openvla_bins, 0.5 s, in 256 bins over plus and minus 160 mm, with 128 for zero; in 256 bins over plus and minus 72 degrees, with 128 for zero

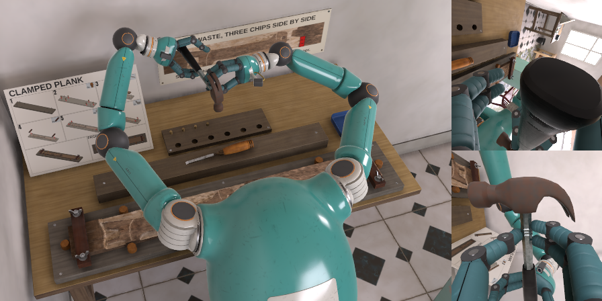R -43 -191 1488, -88 40 -26, -4 -61 -79, 9, tips 0 -13 144, 12 13 145, -12 13 146. L -77 -274 1593, 90 18 39, 37 -79 -49, 59, tips 0 39 145, 12 -37 147, -12 -38 146. Base. Camera 1376, 0 -64 -77

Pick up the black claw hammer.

128 128 128 128 128 128 1 128 128 128 128 128 128 128 128 128 142 131 134 128 128 128 121 128 128 128 128 128 128 128 128 128 128 128 128
